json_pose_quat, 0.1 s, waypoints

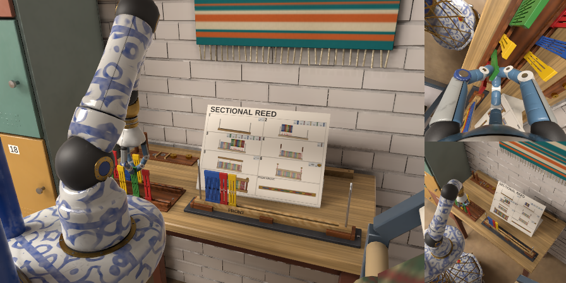R 355 280 121, -1 1 -100, 94 34 -1, 4, tips 0 -12 146, 6 7 144, -7 7 143. Base. Camera -251 -632 664, 67 63 -39, 67 -74 -3
{"arm": {"position": [0.355, 0.280, 0.121], "rotation": [0.009, -0.573, -0.819, 0.000], "gripper": 0.004, "thumb": [0.000, -0.012, 0.146], "index": [0.006, 0.007, 0.144], "middle": [-0.007, 0.007, 0.143]}, "base": [0.000, 0.000, 0.000]}

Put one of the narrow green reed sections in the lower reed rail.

{"arm": {"position": [0.356, 0.281, 0.133], "rotation": [0.005, -0.577, -0.817, 0.002], "gripper": 0.002, "thumb": [0.000, 0.007, 0.135], "index": [-0.006, -0.008, 0.134], "middle": [0.005, -0.007, 0.134]}}
